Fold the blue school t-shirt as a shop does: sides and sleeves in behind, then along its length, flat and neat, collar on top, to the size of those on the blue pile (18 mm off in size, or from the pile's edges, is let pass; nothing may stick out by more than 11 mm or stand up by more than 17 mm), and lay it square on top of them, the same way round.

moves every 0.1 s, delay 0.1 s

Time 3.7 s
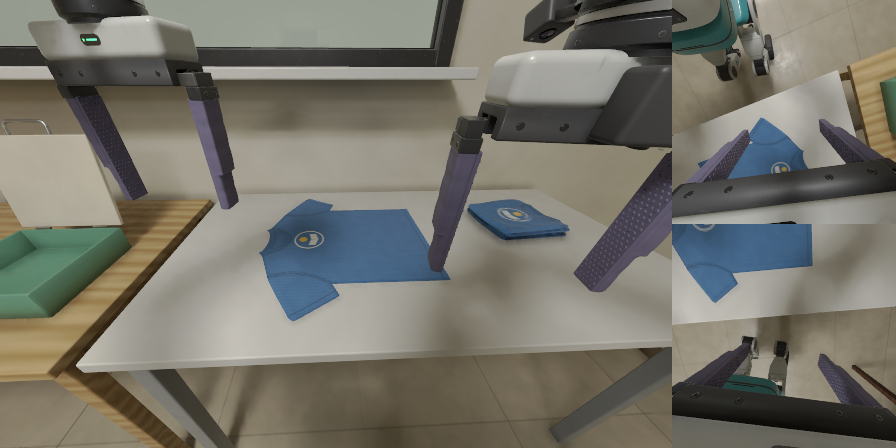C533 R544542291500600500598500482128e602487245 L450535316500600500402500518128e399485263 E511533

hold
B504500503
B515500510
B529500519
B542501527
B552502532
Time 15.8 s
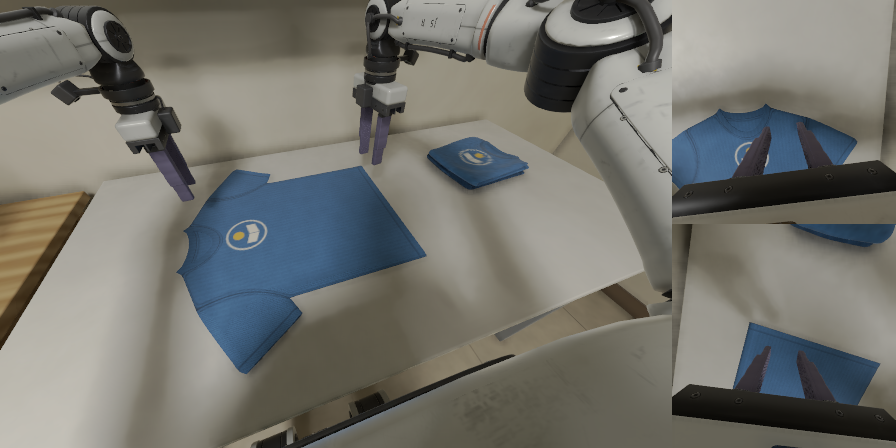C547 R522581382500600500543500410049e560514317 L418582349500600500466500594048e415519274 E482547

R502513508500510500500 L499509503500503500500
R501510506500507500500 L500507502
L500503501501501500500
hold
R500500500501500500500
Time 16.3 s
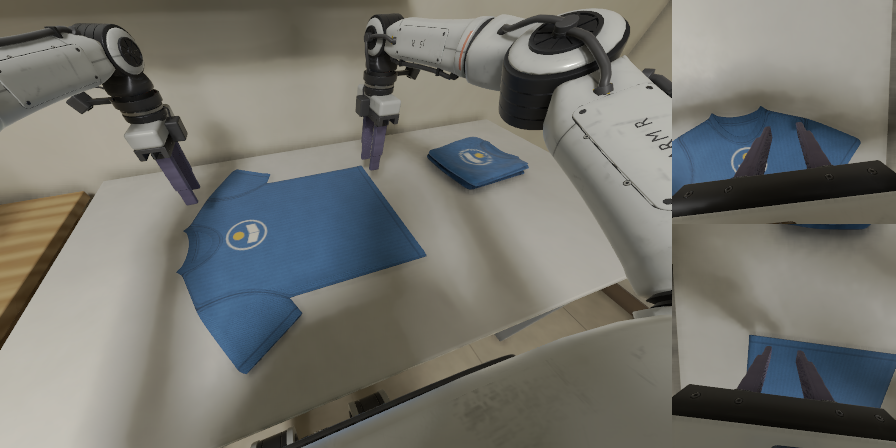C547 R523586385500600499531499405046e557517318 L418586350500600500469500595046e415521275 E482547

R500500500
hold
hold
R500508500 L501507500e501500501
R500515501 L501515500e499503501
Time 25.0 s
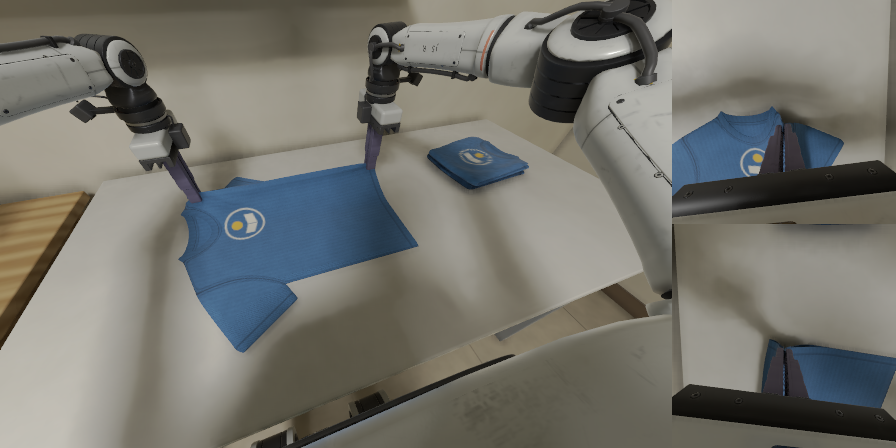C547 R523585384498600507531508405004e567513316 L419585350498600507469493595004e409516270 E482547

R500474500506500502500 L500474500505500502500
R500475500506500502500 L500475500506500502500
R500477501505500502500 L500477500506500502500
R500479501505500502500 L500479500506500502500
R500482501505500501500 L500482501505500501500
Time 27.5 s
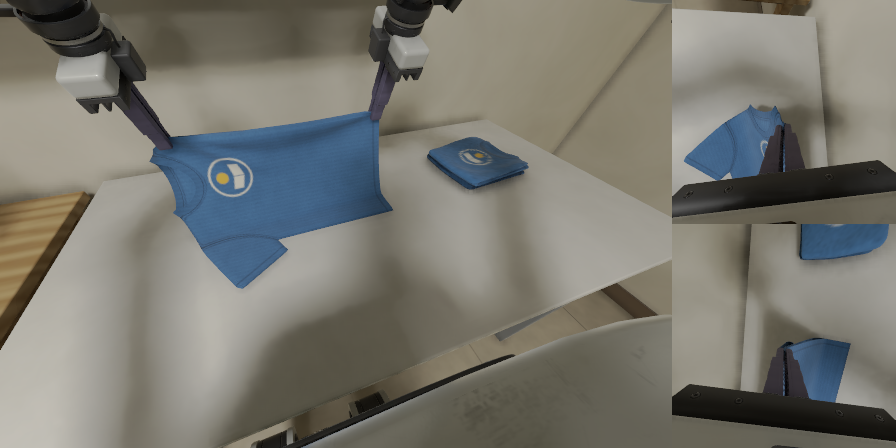C547 R522553386489593535529537412004e580497307 L418554352489593535471463588004e402499257 E482547

R497472505508500502500 L496472505508500503500
R496471505508500502500 L496471505509500503500
R496470506509500503500 L496471506509500503500e500489491
R496471507509500503500 L495470506508500503500e502489491
R495470507508500503500e499490493 L494470507508500503500e501491493
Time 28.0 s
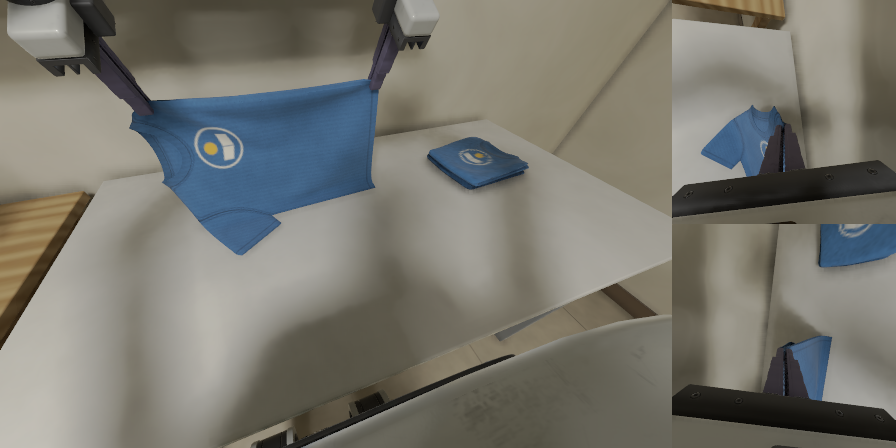C547 R520536389483585551526553420004e584493302 L415536355484585550474447581004e401493251 E482547

R493470507508500503500 L492470507509500503500e500492493
R491471507509500502500 L490470507509499502500e499493493
R490471507509500502500 L490472507508500502500e499495494
R489473507507500502500 L490473507507500503500
R489474507507500503500 L489474507507500503500
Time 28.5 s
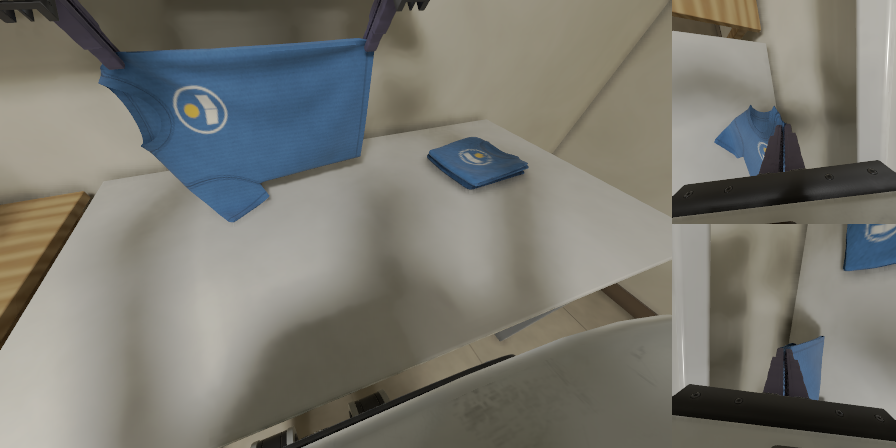C547 R516520393479575563524566429004e581488300 L411520359480575563476434572004e401490248 E482547

R489476508507500502500 L489476508507500502500
R489478507506500502500 L488479507506500502500
R488481507505500502500 L487481507505500502500
R488484507505500501500 L488483507505500502500
R487486506504500501500 L488486506504500501500
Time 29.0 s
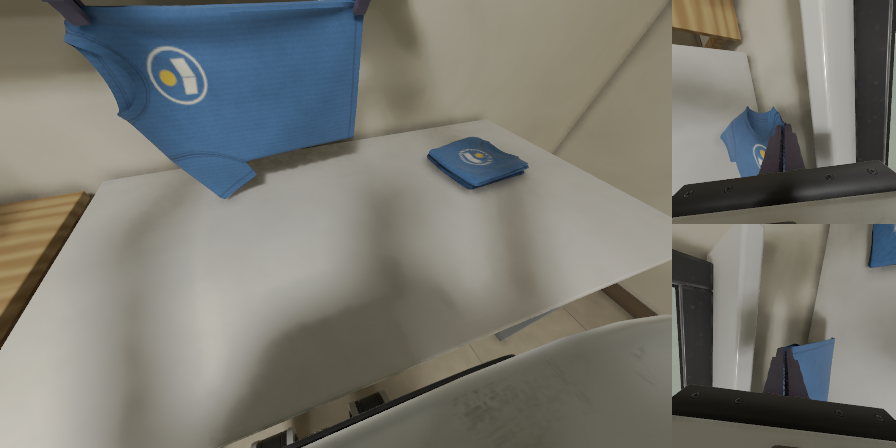C547 R509507397477567570521574436004e575486300 L404507363477567570479426564004e401489247 E482547

R489488506503500501500 L489489505504499501500
R494493503502500501500 L493494503
R499498501
L500499500
hold
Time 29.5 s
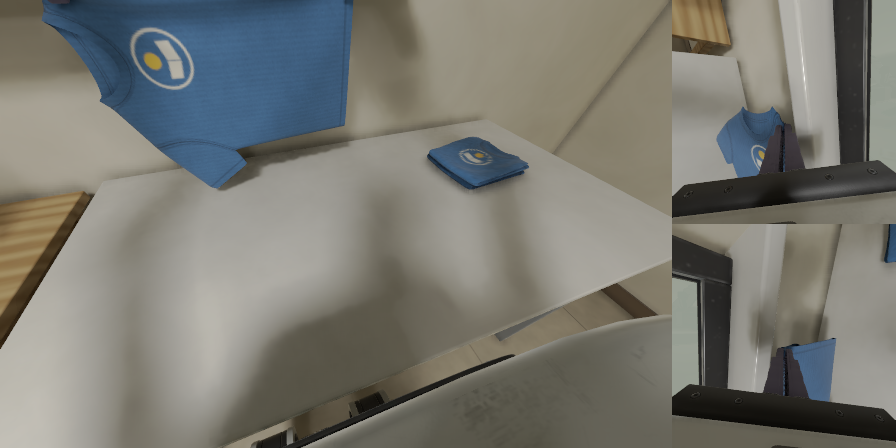C547 R505503399476564573520577439004e572485300 L400504364476564573480423561004e401489248 E482547

hold
hold
R500500500
hold
hold
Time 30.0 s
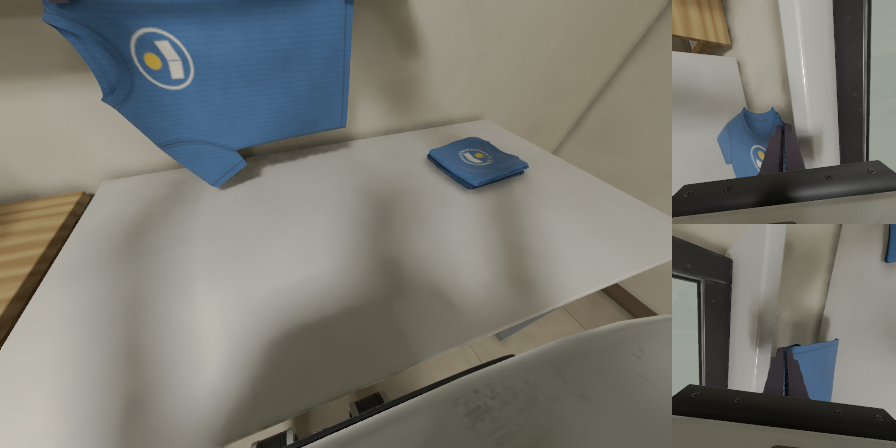C547 R505503399476564573520577439004e572485300 L400504364476564573480423561004e401489247 E482547

hold
hold
hold
hold
hold
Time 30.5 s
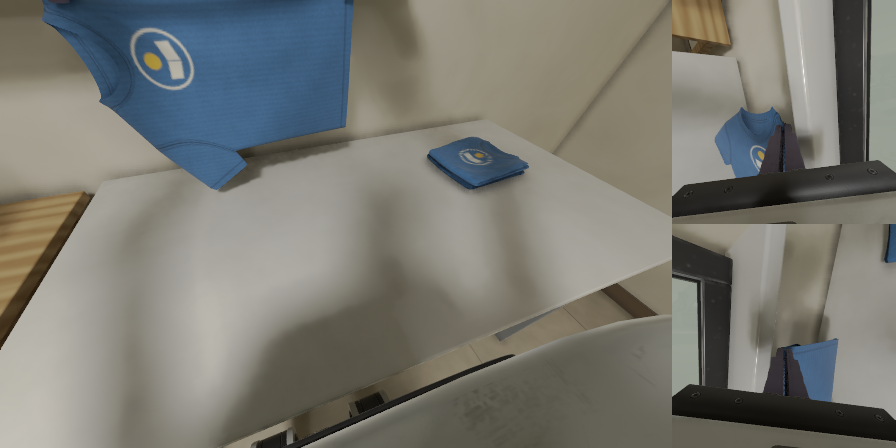C547 R505503399476564573520577439004e572485300 L400504364476564573480423561004e401489247 E482547

hold
R502504495 L502503495499500500500e498497495
R503508490499500499500 L504507490e495497491
R504508487 L504509487499500499500e492499489
R504509486498500500500 L503510487498500499500
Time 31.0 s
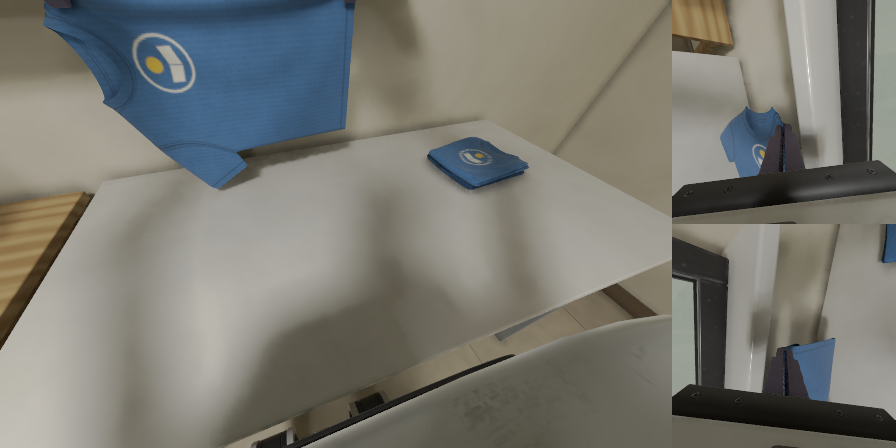C547 R506506396476565572520576438004e576485299 L401506362476565572480424561004e399488244 E482547

R505511486498500500500 L504511486
R506512485498500499500 L505511485498500500500
R506512484498500499500e512497493 L505512483498500499500
R505512483498500499500 L505513483497500499500
R505513482497500499500 L505513482497500499500
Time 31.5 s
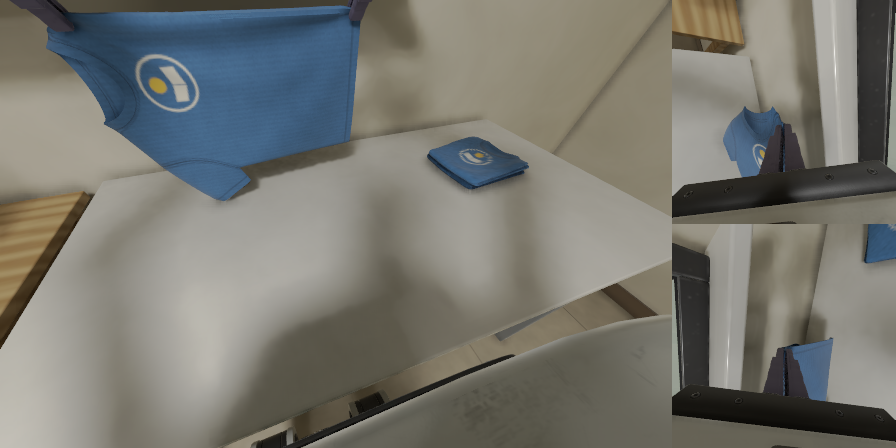C547 R509511388477567570521574436004e582484296 L404511354477567571479426563004e395489239 E482547

R507514482497500499500 L506513481497500499500
R507514480497500499500 L507514480497501499500
R507514479497500499500 L507515480497500499500e493500488
R506515479497500499500 L506515479497500499500e494500488
R507516479496500499500 L507514478497500499500e493502488
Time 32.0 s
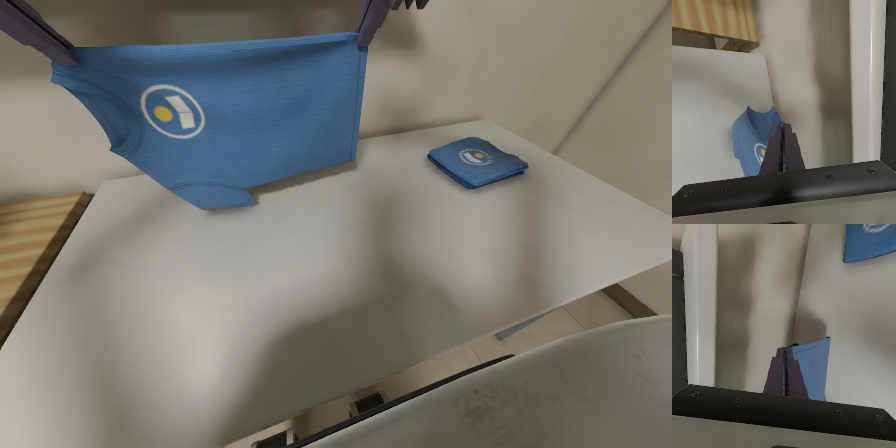C547 R512519378478571567522571433004e590485293 L407519344478571567478429567004e390490233 E482547

R507515478496500499500e514509500 L507516478496500499500e493502489
R508515477496500499500 L507515478496500499500
R508516478496500499500 L507516477496500498500
R507515477496500499500 L508516476496500498500
R507517476496500498500 L508516477495500499500
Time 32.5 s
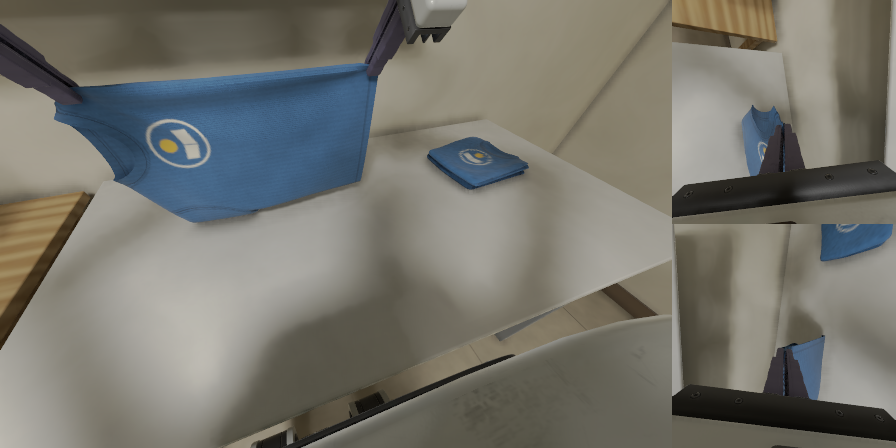C547 R517529364479576562524565428004e599489290 L412529330480576562476435572004e385492225 E482547

R508518477495500498500 L507517477495500499500
R508518477495500498500e510511502 L507518477495500498500e496502490
R507517476495500498500 L507518477495500498500
R508519477495501498500 L508519477495500499500
R507519477494500498500 L508519477494500498500
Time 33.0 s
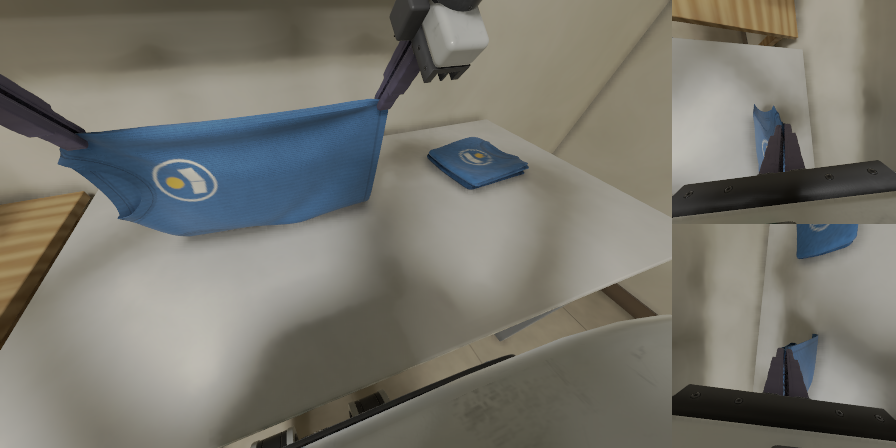C547 R521538351482581556526559423004e605494289 L416539317482581556474441577004e382494220 E482547

R507519477494500498500 L507519477494500498500
R507519478494500498500 L507519477494500498500
R508520478494500498500 L507519477494500498500
R508521478493500498500 L507520478494500498500e499502496
R507521479493500498500 L507521479493500498500
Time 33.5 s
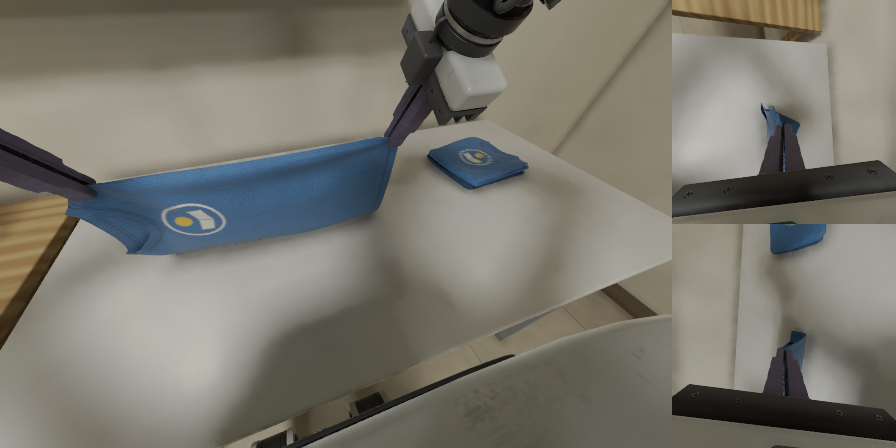C547 R525549338485587547527549417004e609497289 L420549304485587547472451583004e380497217 E482547

R506520480494500498500 L507520480493500498500
R506520480493500498500e503502498 L506520480493500498500
R507520480493500498500 L506521480493500498500
R506520480493500498500 L506521481493500498500
R506521481493500498500 L506520481493500498500
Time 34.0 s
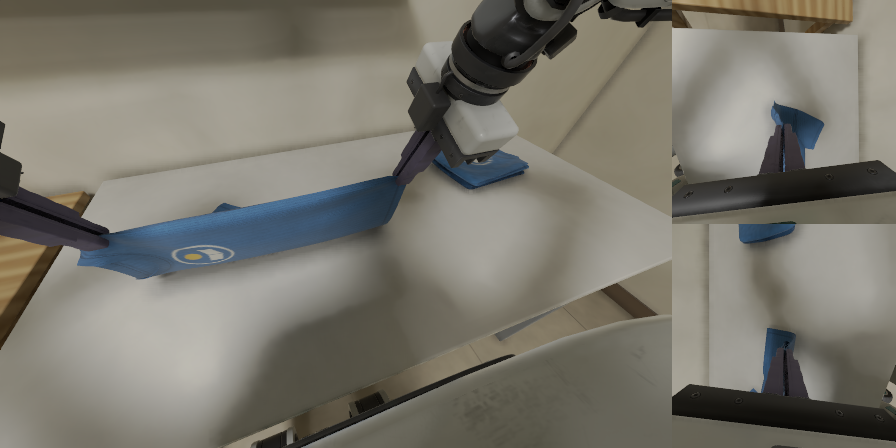C547 R529561327488593536529538412004e611500288 L424561293488593536471462588004e378500216 E482547

R506520482493500497500 L506520481493500498500
R506520482493500497500 L506520482494500498500e498503500
R506520483494500498500 L505520483494500498500e498503500
R505520483494500498500 L505520483493500498500e498504501
R505520483494500498500 L506519484494500497500
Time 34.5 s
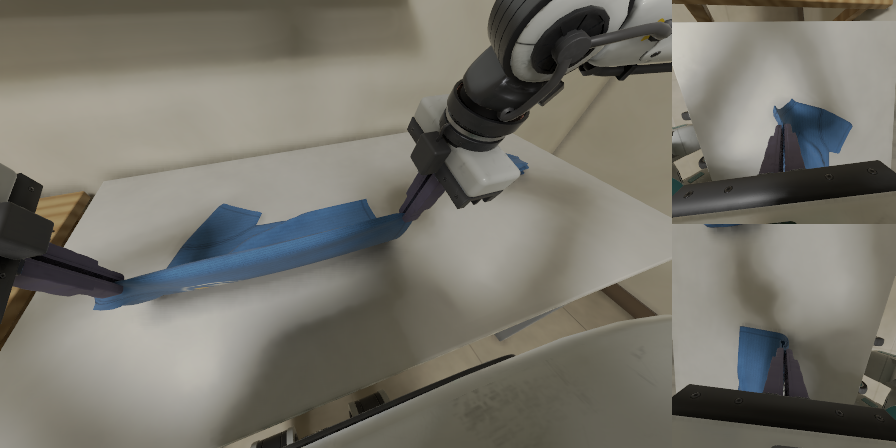C547 R532572317492597524530525408004e612503290 L427572283492597524470474592004e377502217 E482547

R505519484494500498500 L506519484494500498500
R505518485494500499500 L505518484494500498500
R505518485495500499500e501503501 L505518485495500498500
R505517485495500498500e500502502 L505518485495500498500
R505516486495500498500e500508505 L504517486495500499500
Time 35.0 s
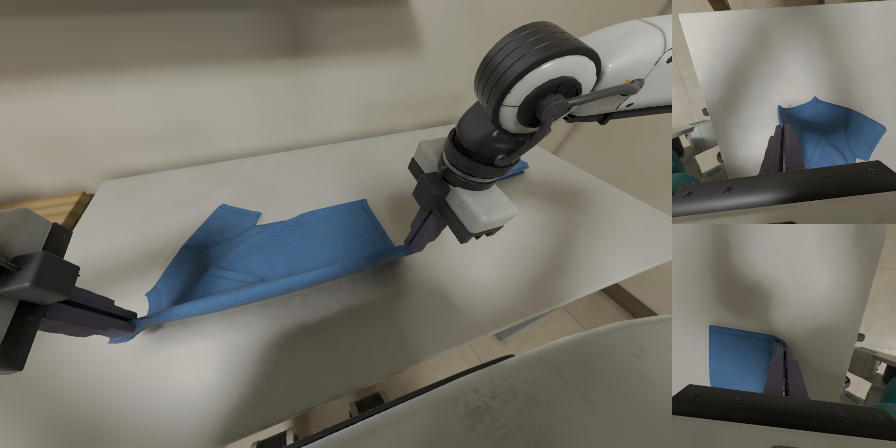C547 R535582309495599515531516406004e612505291 L430582275495599515469484594004e376505217 E482547

R504517487495500499500e501514507 L504516488496500499500
R504517489496500499500 L504517488496500499500
R503517490497500499500 L503517489496500499500
R503516490497500499500 L503516491497500498500
R503515491497500499500e500510505 L503515492497500499500
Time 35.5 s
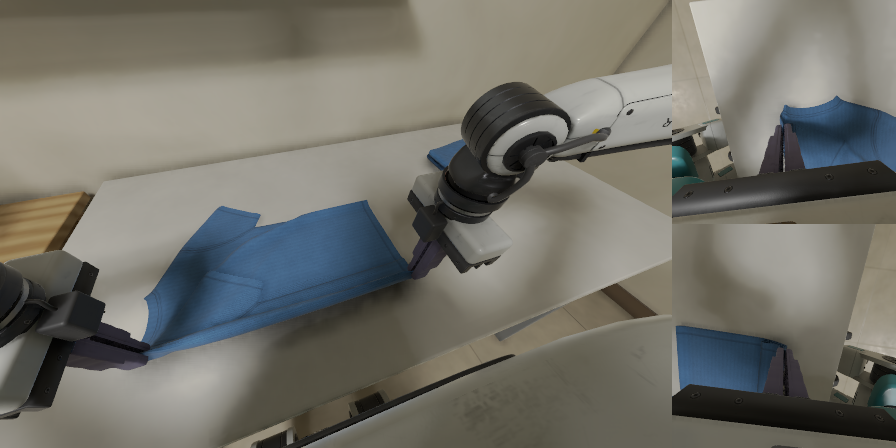C547 R537592302498600506531507405004e612511294 L432592268498600506469493595004e375509220 E482547

R502514492497500499500e500513506 L502514492497500499500
R502512493496500499500 L502512493497500499500
R502510494496500499500 L502510493496500499500
R502506497 L501506496
R501502499
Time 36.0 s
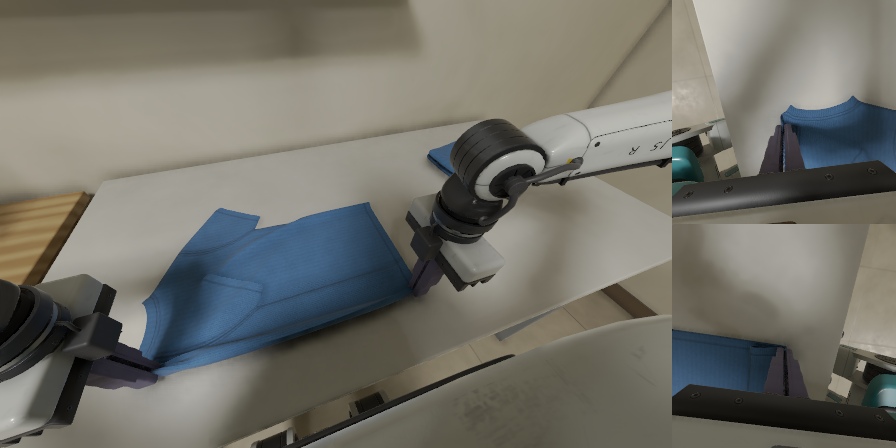C547 R538599298500600500531500405004e612515296 L434599264500600500468500595004e374511222 E482547

hold
R500501500
hold
R500501499500500500510 L501500499499500499510
R501500497499500499500 L501500497
R502500496498500499522 L501501496498500499522
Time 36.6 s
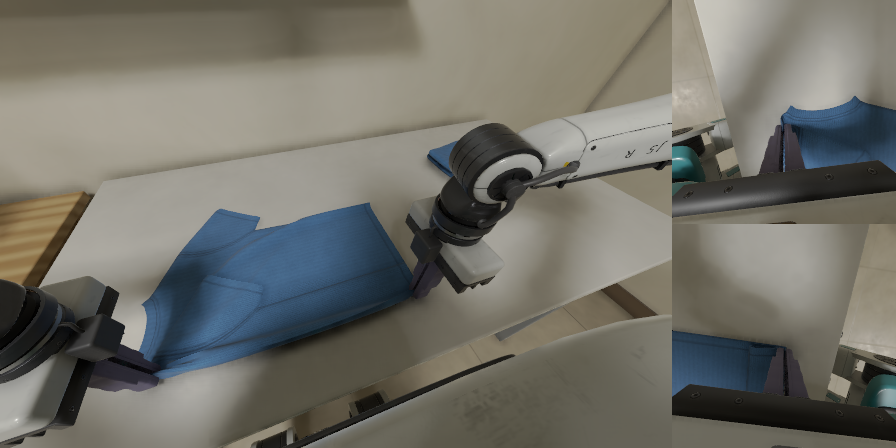C547 R539599297500600500531500405004e612515296 L434599263501600500469500595004e374511222 E482547

R502501495497500499500 L502500495497500499500e502496502
R502500494497500499508 L502500494497500499526
R501499494497500499500 L502500495497500500500
R501499495 L501499495497500500500
R502498496498500499500 L501497495498500499500
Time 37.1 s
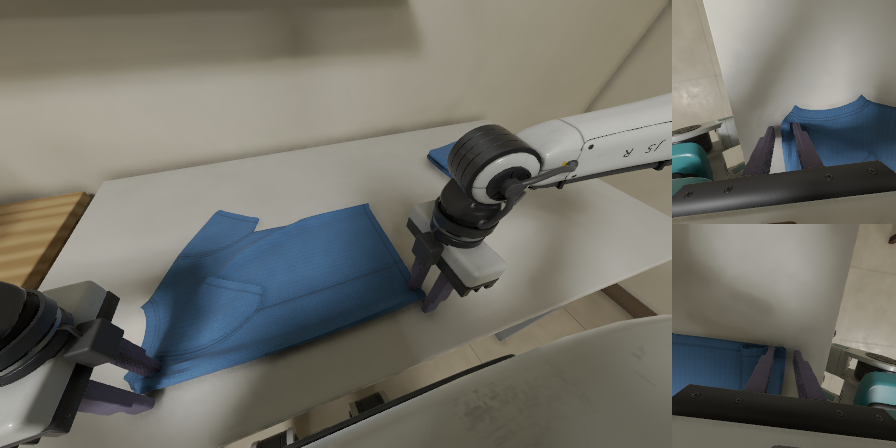C547 R539599295502600495531495405034e612515296 L435599260502600495469506595034e375510223 E482547

R502495495497500499500 L502495495498500499500
R501493495 L502493495498500499500
R501490496498500500500 L502490496498500499500
R501485499 L500485499
R500484502500500500500 L499484501500500500500
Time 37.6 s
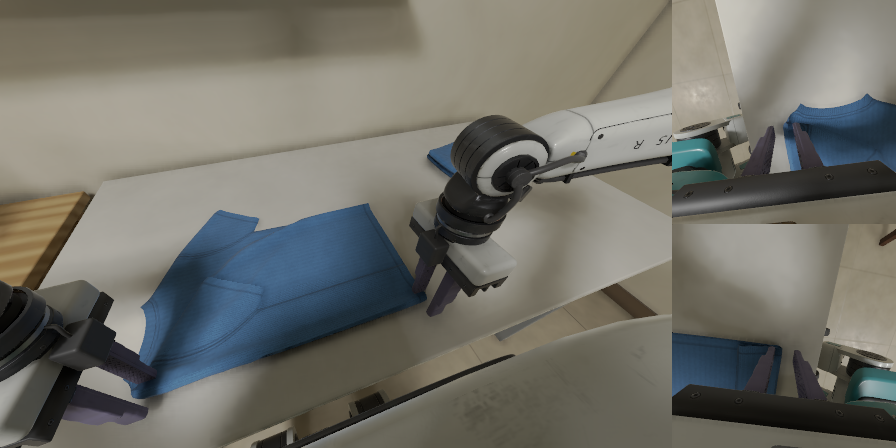C547 R540595292503600491531491405034e613514295 L436595258503600491469510594034e374509221 E482547

R500490501 L500490501
hold
hold
hold
R498494504502500500500 L498493506502500501500
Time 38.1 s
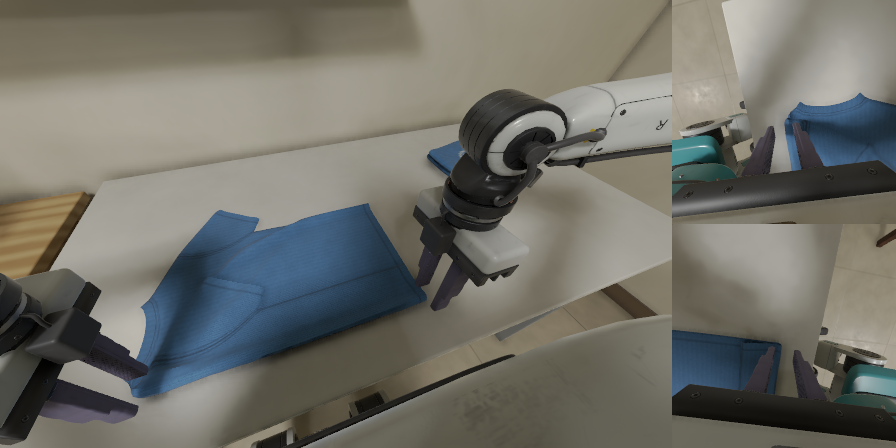C547 R540591292502600491531491405034e613513294 L436591258503600491469509595034e375508220 E482547

R497488509503500501500 L497485513504500501500
R496485512503500501500 L497481518504500501500
R496485513504500501500 L498481520504500502500e506488503
R495485516504500501500 L497483524504500502500e508487507
R495487518503500501500 L497487527503500501500e507491510
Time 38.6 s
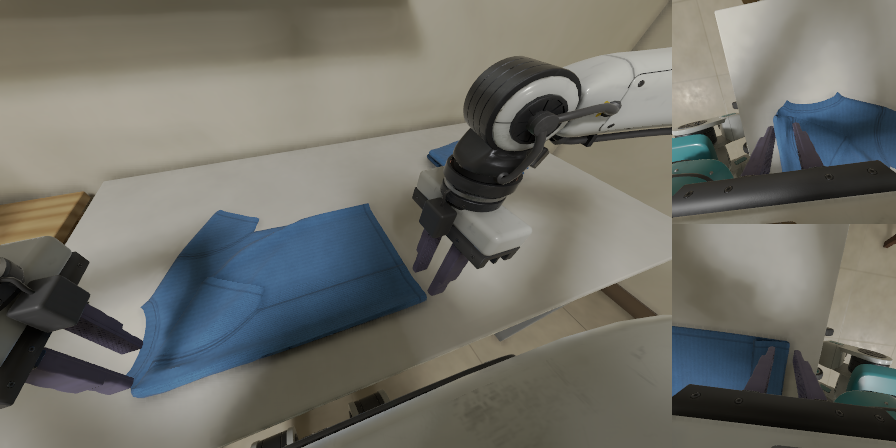C547 R538584298501600497531497405034e612510294 L434582267501600498469502595034e377503221 E482547

R493492521502500501500 L497493531e508494517
R492497523 L498497535e509495522
R491500526 L499498540e512496526
R491500529e486494509 L499498543e513497528
R490500531 L499499545e515498529
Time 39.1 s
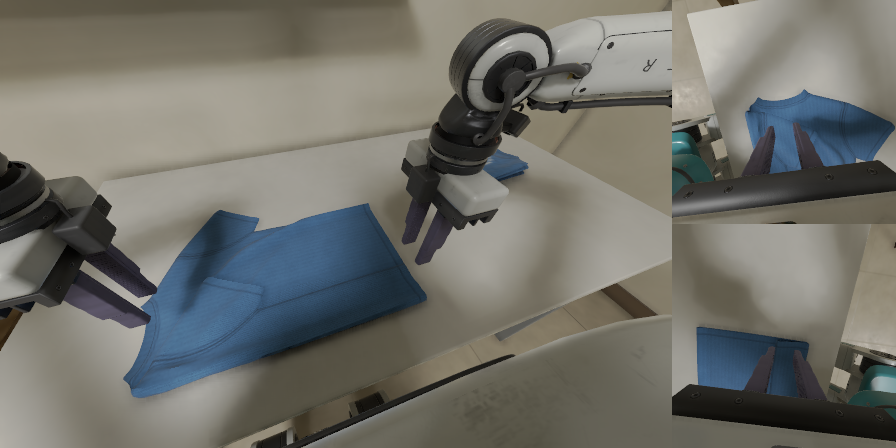C547 R534581311500600499531499405034e607508298 L433579286500600499469501595034e383500234 E482547

R490500533 L500499547e517499530
R489501534 L500499548e519502531
R489500534 L500499548e520504531
R489500533 L499500547e520506530
R490500532 L499500546e521508529
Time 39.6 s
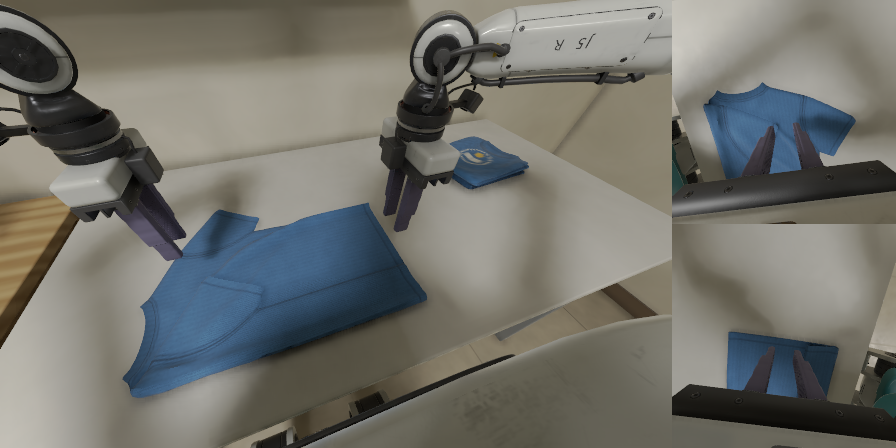C547 R529581328500600499531499405034e599506303 L433578310500600499469501595034e392501248 E482547

R490501530 L498502543e521509526
R491502527 L497505539e521510524
R492505525 L497509536
R493510523 L497513534
R493513521 L497517531
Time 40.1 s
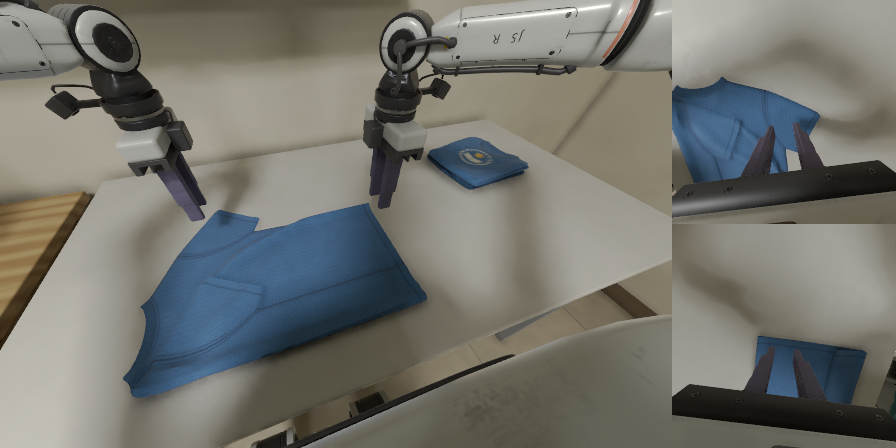C547 R523583345500600499531499405034e588508310 L431581335501600499469501595034e406510267 E482547

R494514518 L497518528
R495513516 L497516524
R495511513 L497513520
R497506507 L498507512
hold
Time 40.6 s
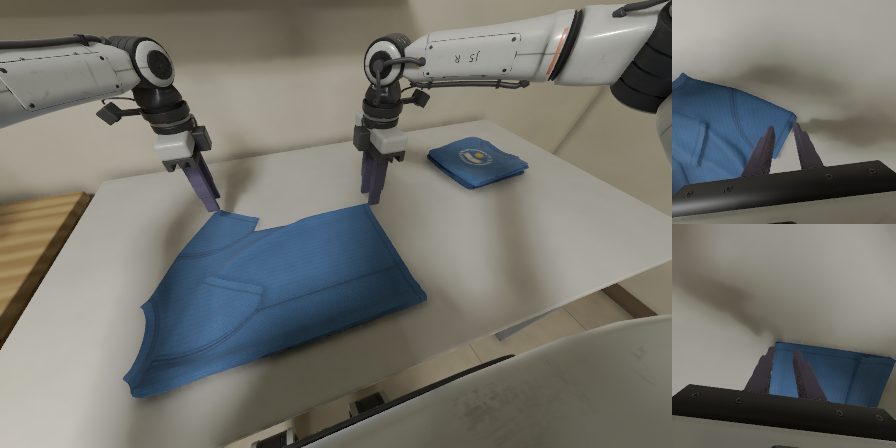C547 R520590354500600499531499405034e582512313 L430590348501600499469501595034e416519275 E482547

hold
hold
R500506500 L499507500
R500512499 L499513499
R500514498 L499515498e497503500
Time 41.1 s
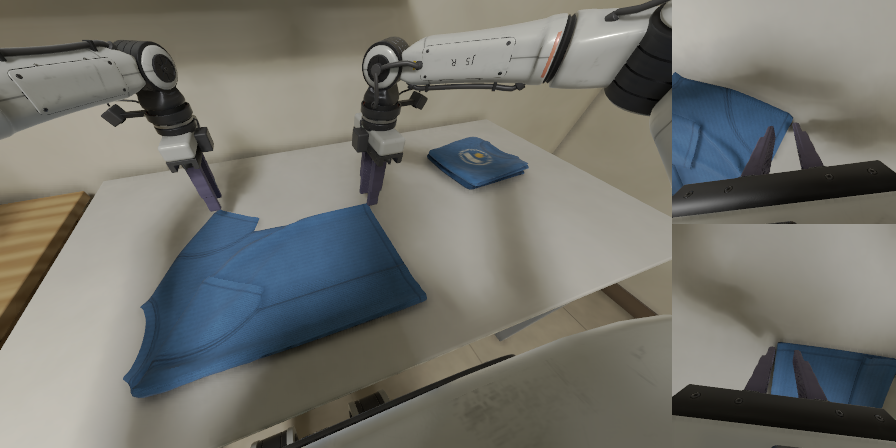C547 R520591354500600500531500405034e582512313 L430591348500600500469500595034e415519275 E482547

R500513498 L499513499e499501500
R500511498 L499510499
R500510498 L500510499
R500508499 L500508499
R500507499 L500507499
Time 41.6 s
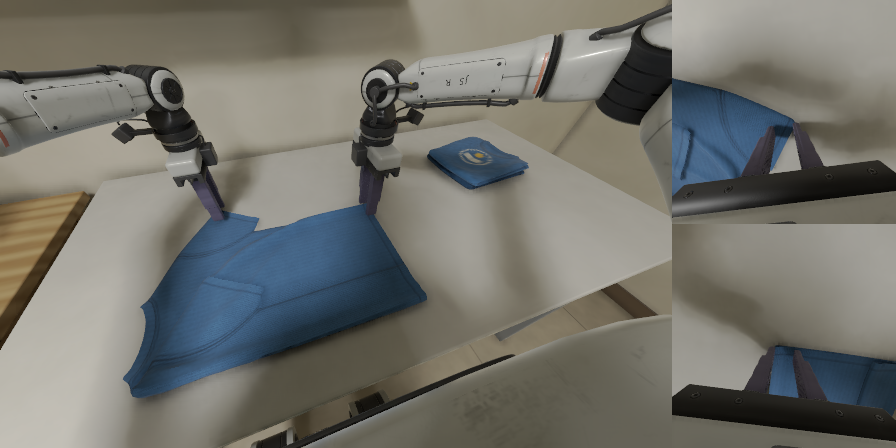C547 R520598353500600500531500405034e583515314 L429598348500600500469500595034e414521275 E482547

R500506499 L499506500
R500505499 L499505500
R500503500 L500503500
hold
R500502500
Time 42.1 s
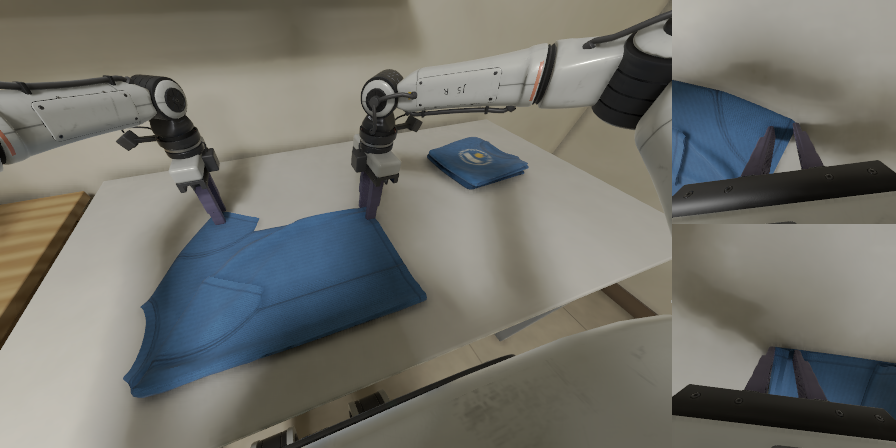C547 R520600353500600500531500405034e582516314 L429600348500600500469500595034e414522275 E482547

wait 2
R500502499500500500496 L500502499500500500496
R500502498500500500492 L500502499500500500492
R501502498 L500502498
R501502497500500500490 L500502498499500500490
L500502498
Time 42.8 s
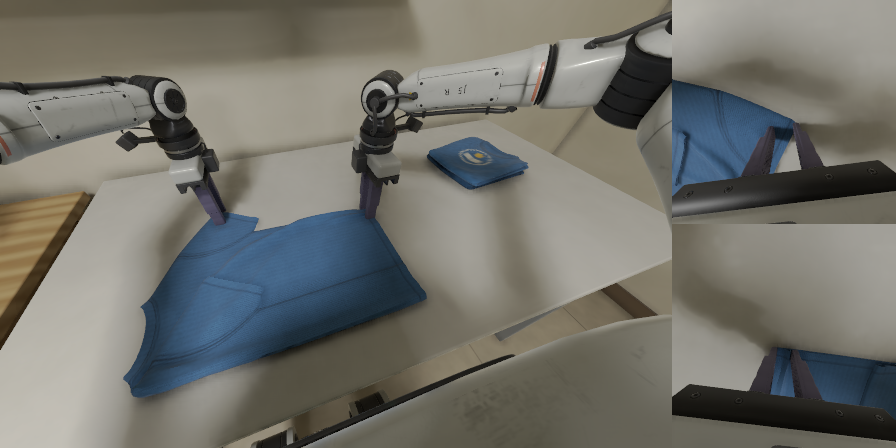C547 R520600352500600500531500405023e583516314 L429600347500600500469500595024e413522274 E482547

R501502498500500500495 L500502498500500500494
R501502498
R501502498500500500496 L499502498500500500496
R501502497
R501502498500500500497 L500502498499500500496
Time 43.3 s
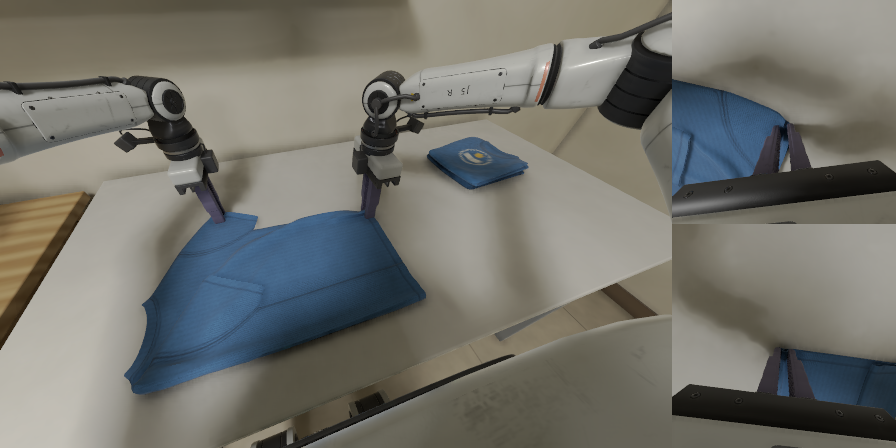C547 R520600351499600500531500405014e584516314 L429600346500600501468500595014e412522274 E482547

R502502498 L500502498
R502502498500500500495 L500502498500500500495
R502502497499500499495 L500502498500500500495
R501502497 L500502498
R501502498500500500500
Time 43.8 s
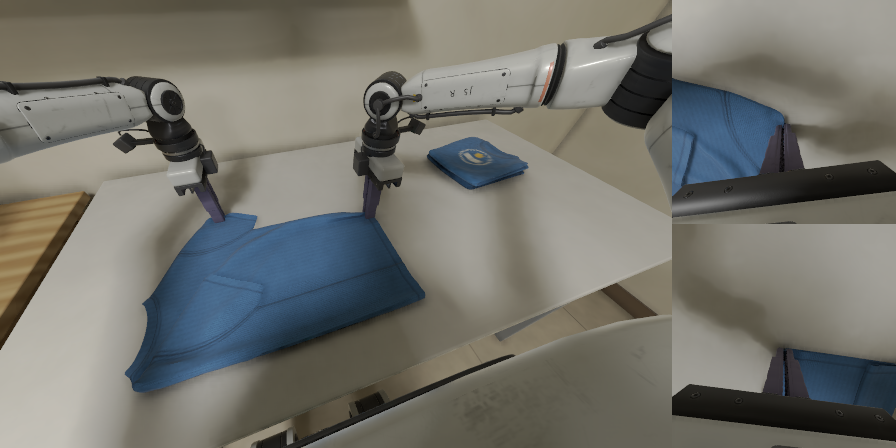C547 R521600349500600500531500405004e584516314 L429600345500600500468500595003e411521273 E482547

hold
hold
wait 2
R501500499 L499497499
R501498499e497496500 L500491499
R500497500 L500487499
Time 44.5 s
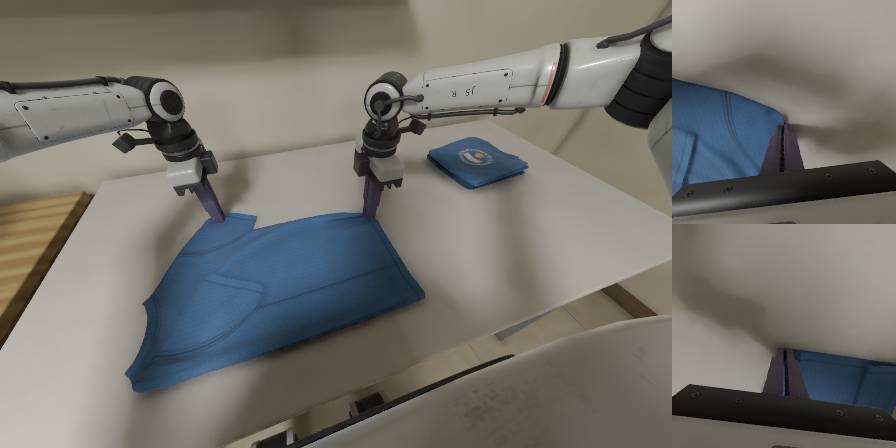C547 R521600349500600500531500405004e585515313 L429599345500600500468500595003e411520273 E482547

R500496500 L500486498
R500495499 L501486497
R500495499 L502485497
R501495498 L502483495
R501495498 L502483493
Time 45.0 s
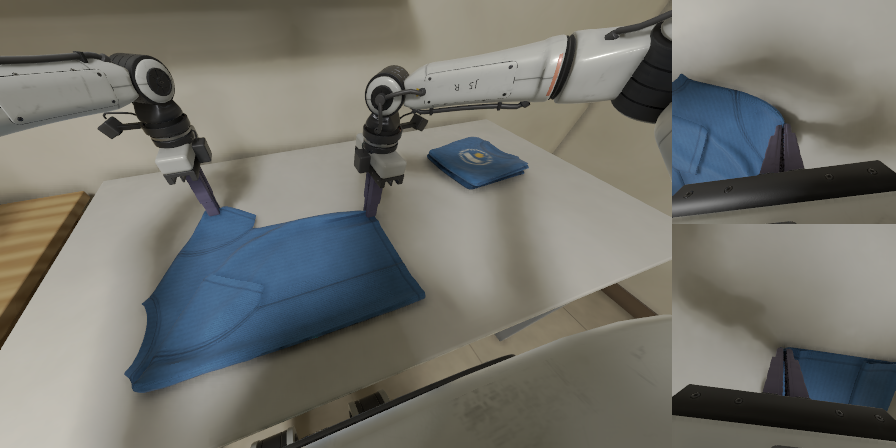C547 R521598349500600500531500405004e585513312 L430591343500600500468500595003e410516271 E482547

R500495498 L502483492e497486494
R500495498 L503483491
R501495497 L503483489
R502495496 L504483487
R502495496 L504483485
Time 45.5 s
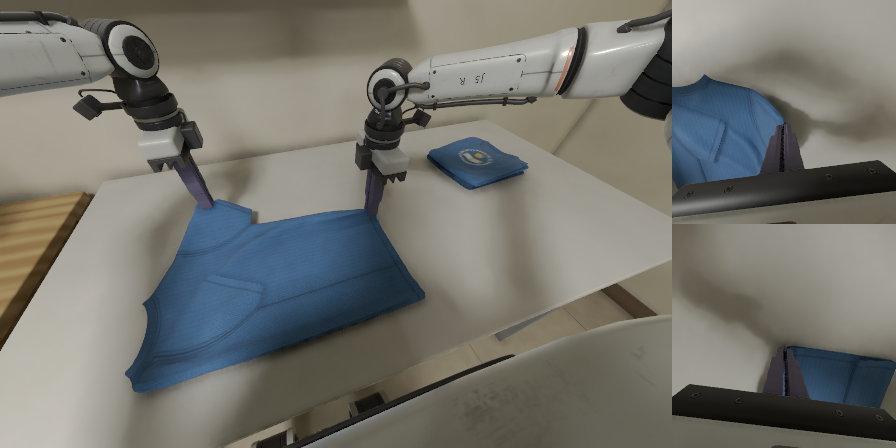C547 R522595347500600500531500405004e587512312 L431582338500600500468500595003e407509266 E482547

R502495496 L505484484
R502495495501500500500 L506485482
R502495495502500501500 L507486480e493486486
R502496495504500501500 L507487479501500500500
R502496494505500501500 L507489478
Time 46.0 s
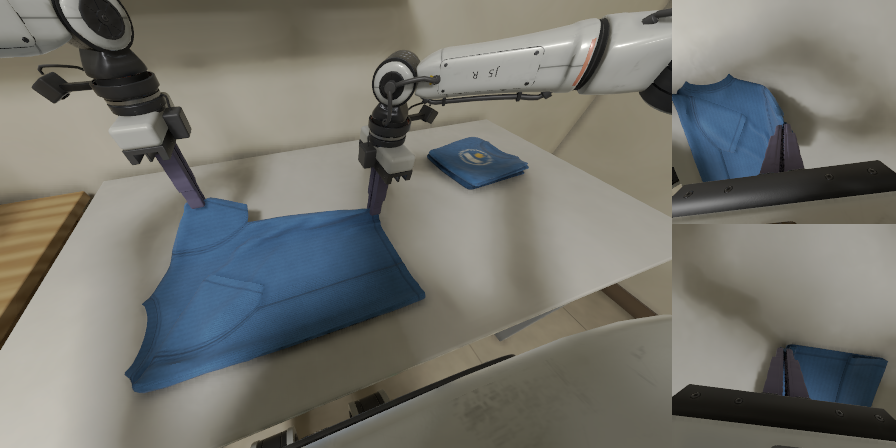C547 R523592345499600502531502405004e589511310 L434574329500600501468499595003e403503261 E482547

R502496493505500501500 L507491477501500501500
R502498493504500502500 L508493476
R503498493505500502500 L508494475500500500500e492490484
R502498493505500502500 L508496474501500500500
R502499493505500502500 L508498474
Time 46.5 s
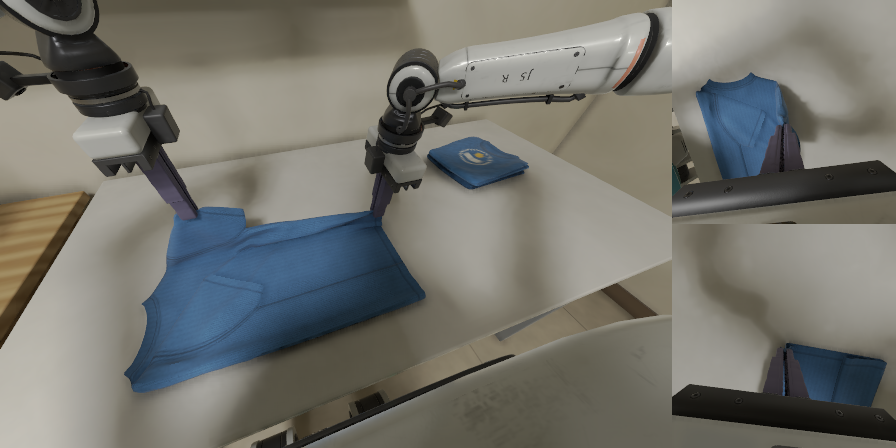C547 R524590341496599513531513406004e597510306 L439568315499600504468496595003e396496250 E482547

R503499493505500501500 L508500475501500500500
R502500493505500501500 L508502475
R502500493505500502500 L508504475500500500500e495495488
R502501494505500502500e508498494 L508507477501500500500e496495489
R502502494505500501500 L508509477
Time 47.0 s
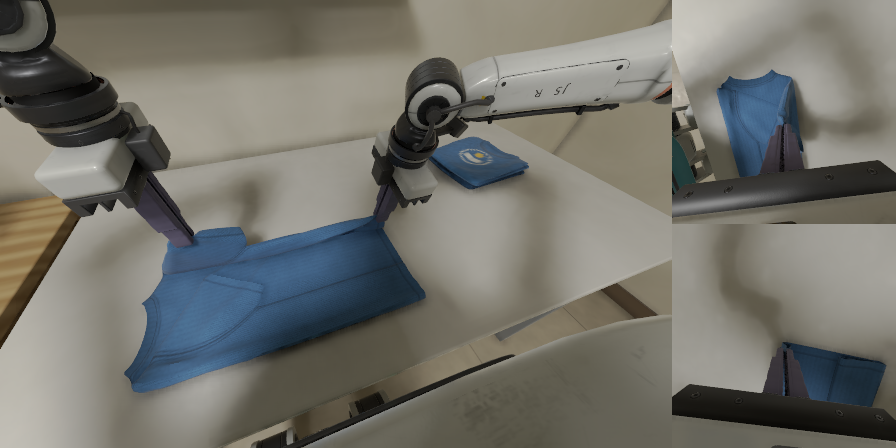C547 R525590337493597522531523408004e601510303 L443569302498600506468494595003e393494244 E482547

R502503494504500501500 L507511478501500500500
R502503495504500502500 L506512480
R502504495505500502500 L506513482500501501500
R502504495505500501500 L505515483501501501500
R501504496504500501500 L505516485501500500500e499499497
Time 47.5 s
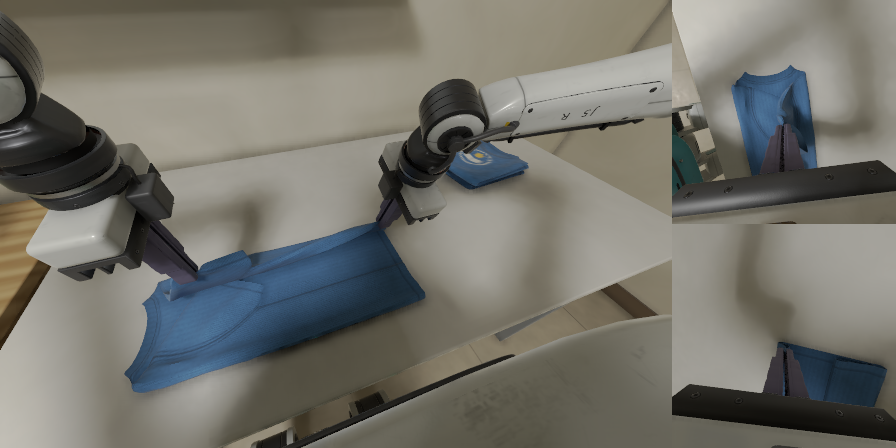C547 R526592334489594532530533411004e606511300 L447576290497600509469491595003e390494239 E482547

R501504497504500502500 L504515487
R501505497504500502500 L504515489501500500500
R501505497504500501500 L504516490
R501504497504500501500 L502516492501500501500
R501504498504500501500 L502516493
